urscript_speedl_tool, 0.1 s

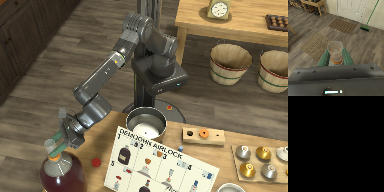R -294 787 472, -73 57 -36, -44 0 90, 35. Base. Camera 1118, 2 73 68, 100 -3 0

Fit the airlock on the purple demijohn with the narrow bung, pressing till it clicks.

speedl(in_tool([-0.020, -0.004, 0.016, 0.00, 0.00, 0.00]), a=5)
rq_move(255)
set_base([0.000, 0.000, 0.00])
